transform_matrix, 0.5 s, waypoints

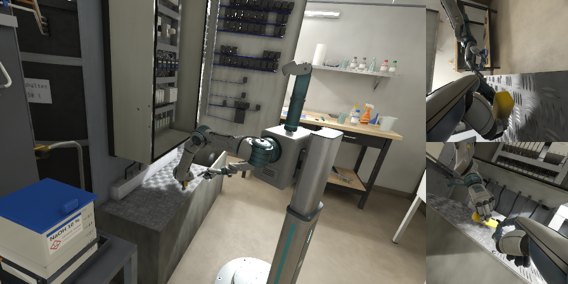R 576 -26 558, 25 53 -81, 65 54 54, 0, tips 33 78 94, 29 110 115, 5 29 74, -8 26 69, -19 28 64. L 630 119 573, 68 -11 -72, 15 99 0, 28, tips 14 -19 122, 22 -61 123, 6 -62 122, -8 -28 64, -17 -31 56. Camera -351 972 1352, 63 -70 -34, -71 -69 12
right matrix: -0.724 0.645 0.245 0.576 0.658 0.539 0.525 -0.026 0.207 0.542 -0.815 0.558; gripper: 0.000; thumb: 0.033 0.078 0.094; index: 0.029 0.110 0.115; middle: 0.005 0.029 0.074; ring: -0.008 0.026 0.069; little: -0.019 0.028 0.064
left matrix: -0.715 0.153 0.683 0.630 0.110 0.988 -0.106 0.119 -0.691 -0.001 -0.723 0.573; gripper: 0.028; thumb: 0.014 -0.019 0.122; index: 0.022 -0.061 0.123; middle: 0.006 -0.062 0.122; ring: -0.008 -0.028 0.064; little: -0.017 -0.031 0.056

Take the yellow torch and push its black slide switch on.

right matrix: -0.759 0.607 0.236 0.585 0.643 0.644 0.414 0.011 0.100 0.466 -0.879 0.573; middle: 0.005 0.029 0.075; little: -0.018 0.029 0.064
left matrix: -0.629 0.495 0.599 0.607 0.358 0.869 -0.343 0.122 -0.690 -0.001 -0.723 0.571; gripper: 0.013; thumb: 0.018 -0.053 0.110; index: 0.020 -0.042 0.116; middle: 0.006 -0.050 0.116; ring: -0.008 -0.028 0.063; little: -0.017 -0.031 0.057
